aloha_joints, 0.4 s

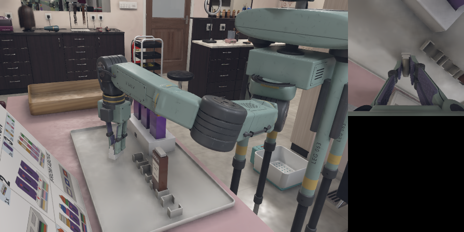R joints -17 102 81 106 75 95 67, 600 -288 915, 0 0 -100, -38 92 0, 17. Torso joints 618. Base. Camera 978 371 1343, -63 -67 -40, -74 67 5
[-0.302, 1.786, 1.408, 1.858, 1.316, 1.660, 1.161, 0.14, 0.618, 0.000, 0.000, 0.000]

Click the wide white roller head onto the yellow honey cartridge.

[-0.309, 1.924, 1.272, 1.850, 1.145, 1.739, 0.924, 0.07, 0.618, 0.000, 0.000, 0.000]
